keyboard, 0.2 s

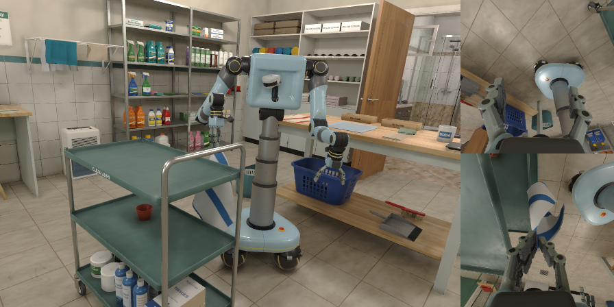R -52 361 1435, 2 98 -20, 61 14 78, 3. L 507 488 1342, 0 97 23, -100 0 0, 104. Camera 1233, 2 27 96, 100 -6 0

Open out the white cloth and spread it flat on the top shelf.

R> z3
